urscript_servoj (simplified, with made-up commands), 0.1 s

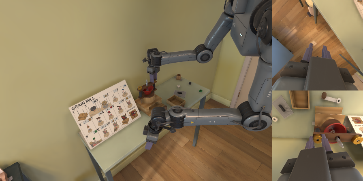R joints 19 1 -11 73 71 -95 143, 498 -263 211, 0 0 -100, 40 92 0, 28. L joints -8 -1 3 97 3 -74 -3, 435 270 167, 26 2 -97, 6 -100 0, 34. Torso joints 705. Base. Camera 300 790 908, 25 -77 -59, -96 -25 -9
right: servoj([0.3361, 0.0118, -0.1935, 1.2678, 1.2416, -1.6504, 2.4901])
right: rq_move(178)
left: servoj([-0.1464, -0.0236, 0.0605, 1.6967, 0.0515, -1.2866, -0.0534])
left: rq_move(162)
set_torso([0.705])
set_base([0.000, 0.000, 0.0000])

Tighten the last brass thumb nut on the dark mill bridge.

right: rq_move(151)
